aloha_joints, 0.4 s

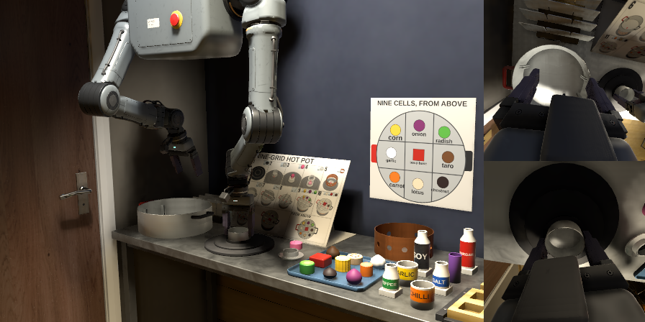R joints -10 7 -54 80 10 -68 22, 189 -5 51, 0 0 -100, 40 -92 0, 71. L joints -43 -8 15 125 -19 -61 3, 246 285 217, 34 0 -94, 0 -100 0, 94. Torso joints 770. Base. Camera -1079 -1147 540, 74 66 -15, 66 -75 -3
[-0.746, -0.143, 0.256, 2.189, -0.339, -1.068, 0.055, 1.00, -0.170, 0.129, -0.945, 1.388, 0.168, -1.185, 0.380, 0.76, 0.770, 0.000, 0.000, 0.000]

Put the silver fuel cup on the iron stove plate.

[-0.746, -0.143, 0.256, 2.189, -0.339, -1.068, 0.055, 1.00, -0.168, 0.130, -0.951, 1.388, 0.172, -1.185, 0.381, 0.89, 0.770, 0.000, 0.000, 0.000]
